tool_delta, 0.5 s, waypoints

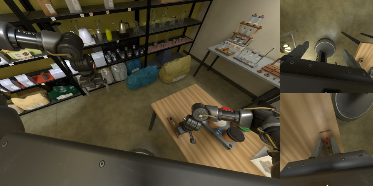R 300 733 187, 0 100 0, -94 0 -34, 28. L -265 465 371, 0 100 0, 95 0 30, 110. Base. Camera 776, 0 80 61, 100 0 0

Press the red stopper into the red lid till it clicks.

R500500509500500501472 L500500500
